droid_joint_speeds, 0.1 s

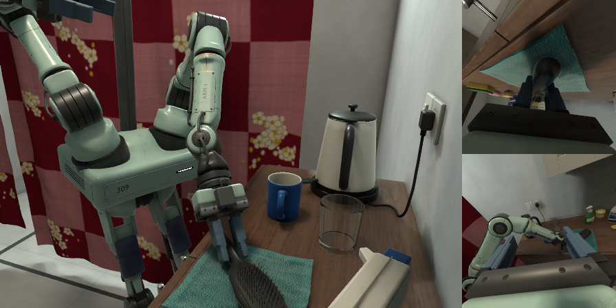R joints 8 -51 -8 129 46 63 111, 196 -182 454, 69 66 -28, 65 -74 -17, 94. L joints -36 55 -10 95 -116 17 116, 513 -119 32, 63 -24 -74, 34 94 -1, 27. Torso joints 328. Camera 889 -477 400, -69 65 -32, 68 73 0

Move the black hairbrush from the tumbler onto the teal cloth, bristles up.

[0.00, 0.01, 0.00, 0.00, 0.00, 0.00, 0.00, 0.00, 0.00, 0.01, 0.00, -0.02, 0.01, 0.00, -0.01, 1.00, 0.000]
